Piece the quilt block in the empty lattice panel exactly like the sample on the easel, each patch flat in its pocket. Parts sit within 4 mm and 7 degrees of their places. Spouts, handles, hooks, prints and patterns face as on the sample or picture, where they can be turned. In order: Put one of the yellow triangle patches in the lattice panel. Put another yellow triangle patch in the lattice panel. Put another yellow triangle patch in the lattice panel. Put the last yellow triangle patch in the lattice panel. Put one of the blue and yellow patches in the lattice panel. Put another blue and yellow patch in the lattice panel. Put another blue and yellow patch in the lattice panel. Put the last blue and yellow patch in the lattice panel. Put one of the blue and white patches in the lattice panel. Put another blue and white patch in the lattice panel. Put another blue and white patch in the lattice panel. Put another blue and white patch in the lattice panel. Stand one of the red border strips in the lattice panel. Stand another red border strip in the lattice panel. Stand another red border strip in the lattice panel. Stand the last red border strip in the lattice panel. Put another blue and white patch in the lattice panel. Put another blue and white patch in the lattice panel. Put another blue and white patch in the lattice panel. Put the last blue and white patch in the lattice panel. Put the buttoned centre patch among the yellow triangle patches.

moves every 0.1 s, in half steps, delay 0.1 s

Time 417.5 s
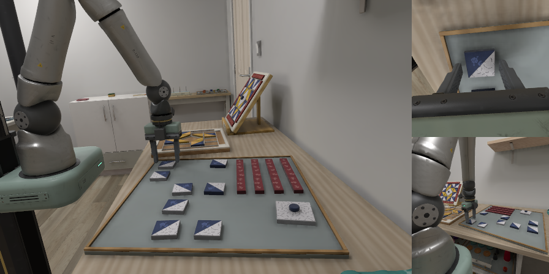C516 R464581460500600500599500488062e422446435

hold
hold
hold
R500500500500500500487
hold
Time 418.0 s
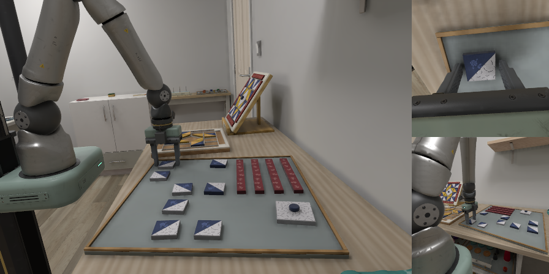C516 R464583460500600500599500488062e424447435

hold
hold
R501490502
R502470504
R506456517500498500500
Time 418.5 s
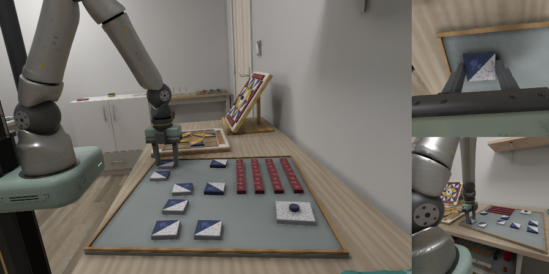C516 R465582460500600500599500488051e423447435

R516452539500496500500
R528456562500496500500
R535464581500496500500
R539476594500496500500
R540490598500496500500
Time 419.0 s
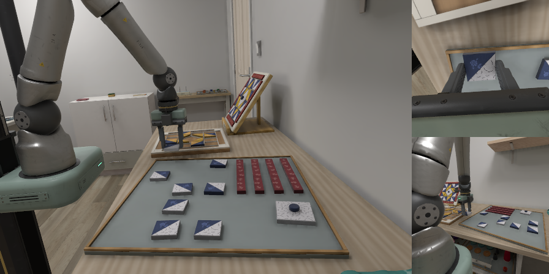C516 R470570473500600500600500491051e420445438

R540500598500496500500
R540502598
R540500598502496499500
R540500598502496499500
R542500597500496500500
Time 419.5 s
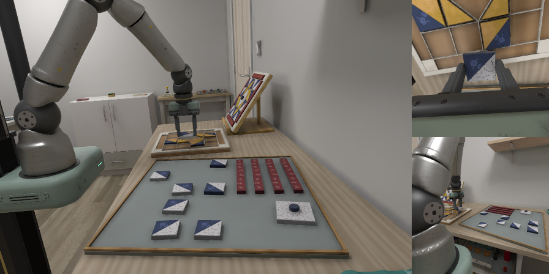C516 R481569500500600500600500495051e433453449

R542502597500496500500
R540502598502496499500e545550550
R540500598502496499500
R540500598500496500500
R540504598500496500500
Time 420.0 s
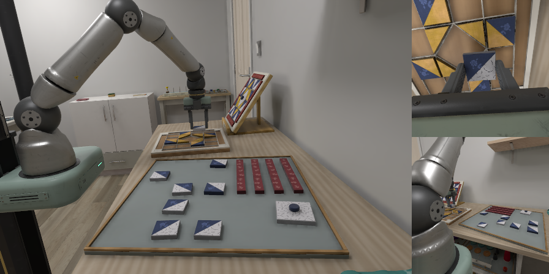C516 R493569528499600500600501499051e446467464

R537514586501496497500
R529528568501496497500
R519534546502496499500
R511532524
R504522509
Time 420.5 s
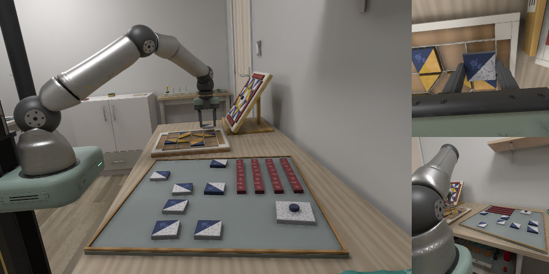C516 R501575549499600500600501502051e452483480

hold
hold
hold
hold
R500504500
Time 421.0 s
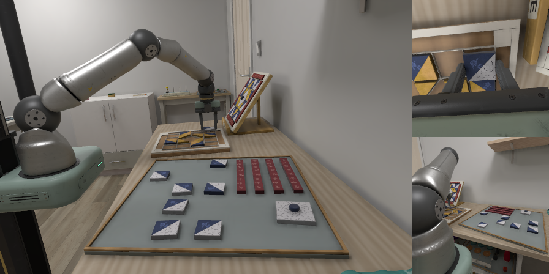C516 R502577550500600500600500503051e453485481

R499508498500498500500
R499512498
R500514500
R500514500
R500508500500502500504
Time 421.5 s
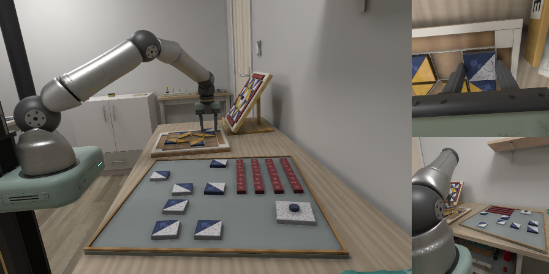C516 R501580550500600500600500504051e453486481

R500504500
R500498500
R499480498
R498462492500500500507
R495454469
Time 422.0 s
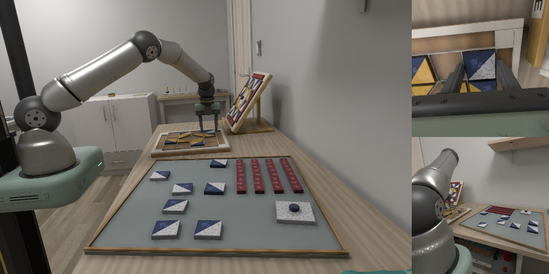C516 R501579550500600500600500503055e453486481

R492454444498502501500
R489466417500504500500
R486484401500504500500
R484494393500504500500
R484498393498504501500e480454428
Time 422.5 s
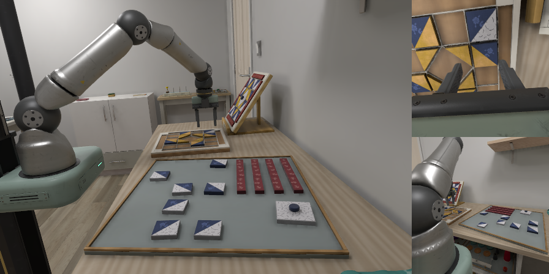C516 R499570532500600500600500500062e449472468

R484498393498504501500
R484500393500504500500
R482500394500504500500
R484500393499504503500
R486500392499504503500
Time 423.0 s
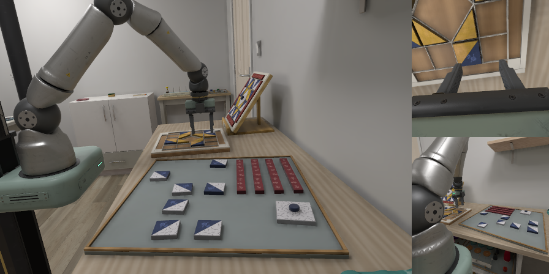C516 R495569502501600500600499496062e441459449

R486500392
R484498393500504500500
R482500394
R485500395500504500500
R485500395
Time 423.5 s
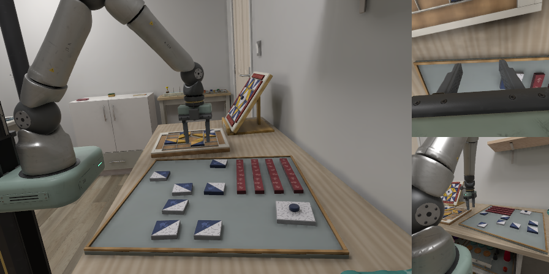C516 R490569472500600500600500493062e432452435

R484500393498504501500
R484500393498504501500
R484500393500504500500
R484500393500504500500
R484500393
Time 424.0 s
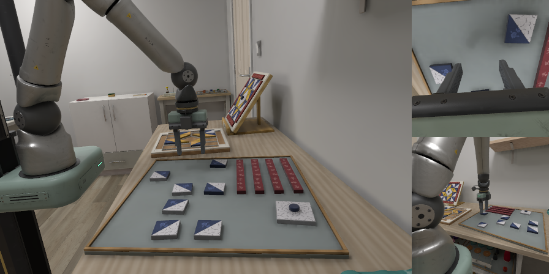C516 R486569443500600500599500489062e423448424

R486500392498504501500
R484500393
R484500393500504500500e477504455
R484502393500504500500
R486508397500504500500
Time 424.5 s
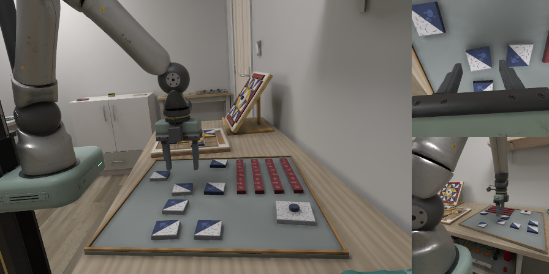C516 R482569413500600500599500486062e416448413

R488522415500504500500
R490534434500504500500
R496534462
R497528484497502499500
R498516496
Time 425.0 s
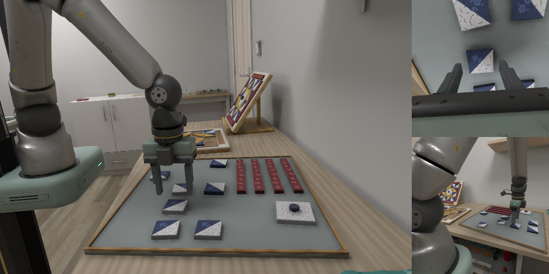C516 R479576392500600501599500483062e416453403

R500504500
hold
hold
R500516500
R500530500
R500528500
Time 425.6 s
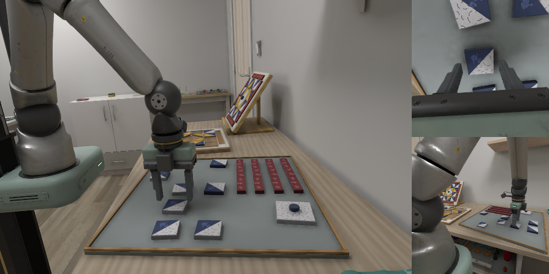C516 R478579391500600500598500482062e418454402

R500516500
R500506500
R500502500
R500500500500500500487
hold
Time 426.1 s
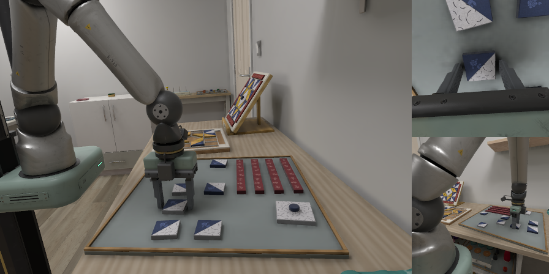C516 R479583391500600500598500482062e420456401

hold
hold
R500498500
R499482503500502500500
R502462508500506500500
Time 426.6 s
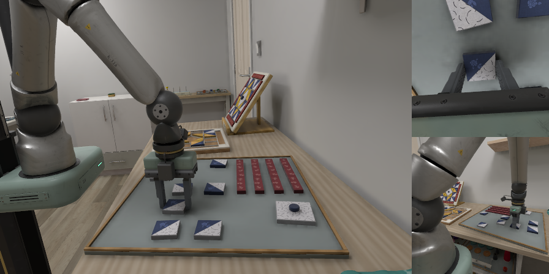C516 R479583391500600500598500482051e420456401

R506452528500516500500
R513452553500526500500
R516460578500530500500
R518470593500530500500
R521482598501530502500
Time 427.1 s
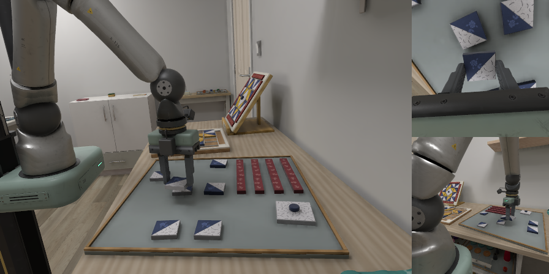C516 R481571402500600499594500465051e417449411

R522494602501530502500
R523500604502530499500
R522502602502532499500
R522500600500532500500
R522500602500530500500
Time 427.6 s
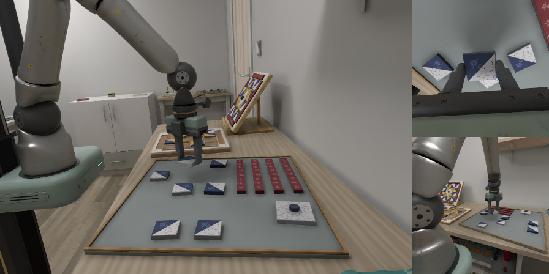C516 R487569430500600500579500439051e422448424

R521500603500530500500
R521502603500530500500
R523500604502530499500
R522500602502530499500e527516540
R522500600500530500500e528518542
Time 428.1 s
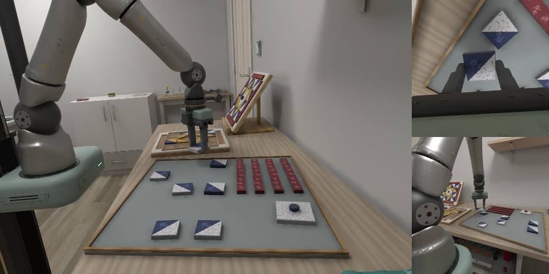C516 R493569459500600500559500419051e429450437

R522500602500530500500
R522500602500532500500
R520500601500532500500
R522502602502530499500
R522508600502530499500
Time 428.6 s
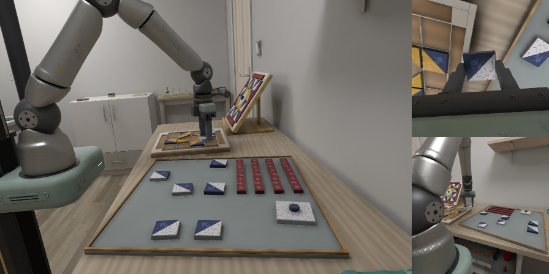C516 R499569487499600499532500405051e437456451

R518522582500530500500
R512532560500528500500
R507534534500522500500
R504528514499514498500
R502514505501506497500
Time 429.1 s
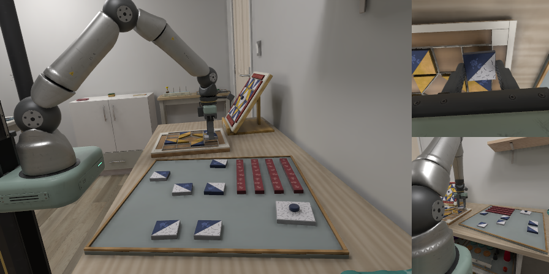C516 R503576507499600499506500400051e443464465

hold
hold
hold
R500504500
R498508501
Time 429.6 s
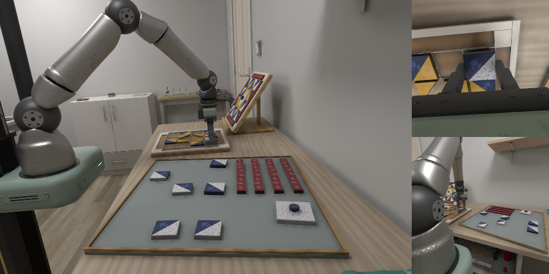C516 R503577508500600500503500400051e443465465

R498512501
R500514500
R500512500
R499508498500500500504
R499504498
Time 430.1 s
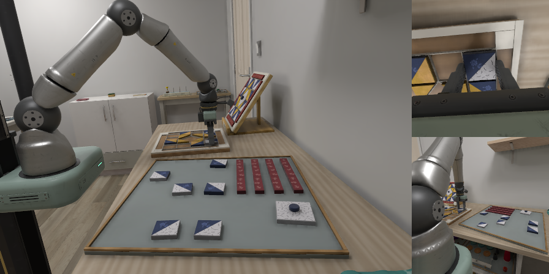C516 R503580508500600500503500400051e445466466

R500498500
R500482500
R501464493500502500507
R504452474500506500500
R504454452500508500500
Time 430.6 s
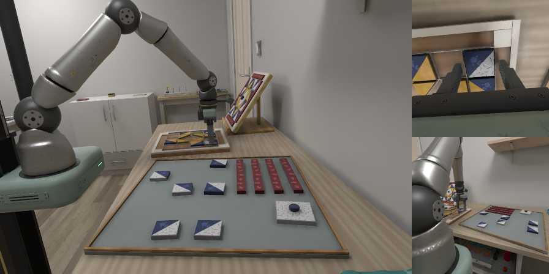C516 R503577507500600500503500400062e443465465

R505468429500510500500
R507484415501510502500
R509494410501510502500
R509498410500510500500
R508500411498510501500
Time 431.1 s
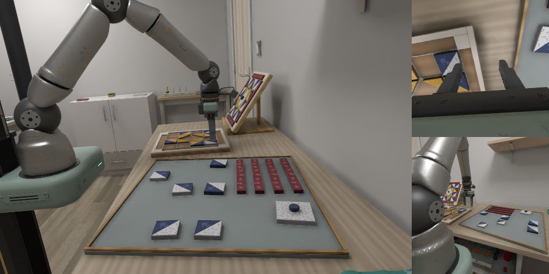C516 R505569488500600501494500400062e439458455

R508500411498510501500
R508504411500510500500
R507510413500510500500
R506522427500510500500e508506465
R504534446500508500500
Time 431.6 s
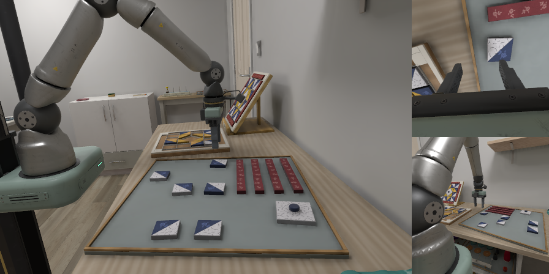C516 R507570463500600500484500401062e438456445

R503534468500506500500
R501528488500504500500
R500514496
hold
R500500500
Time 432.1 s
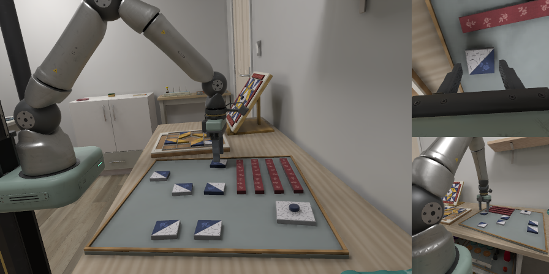C516 R508578455500600501479500402062e441459441

hold
hold
hold
R500516500
R500530500
R500526500
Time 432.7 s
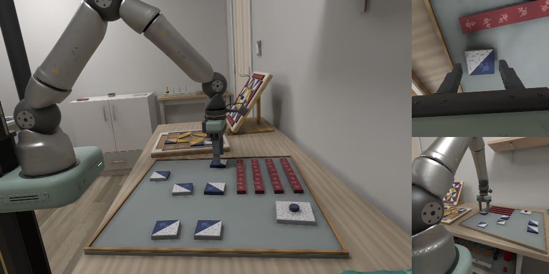C516 R508579455500600500479500402062e442460441

R498514501
R500508500
hold
hold
R500498500500502500487
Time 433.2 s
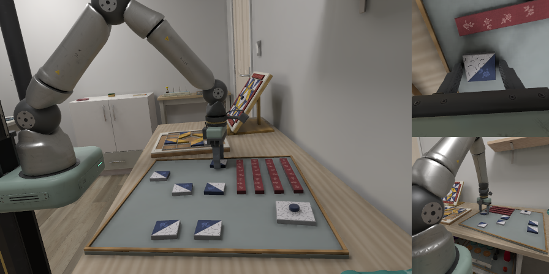C516 R508583455500600500479500402062e444462441

hold
hold
hold
R499498503
R499480503
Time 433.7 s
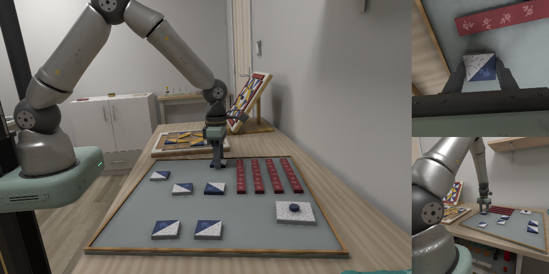C516 R508583455500600500478500402051e444462441

R496462506500498500500
R487454524500496500500
R476454548500494500500
R465460569498494501500
R459468583498494501500
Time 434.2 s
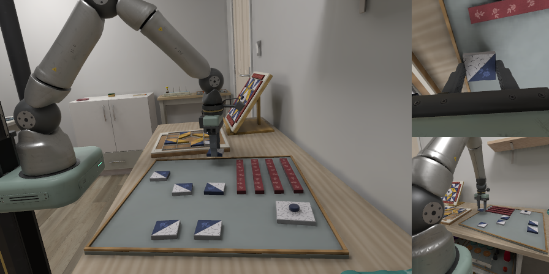C516 R505574461500600500481500402051e438456444

R455484589500494500500
R454494591500494500500
R454500591500494500500
R454500591500494500500
R453500590500494500500
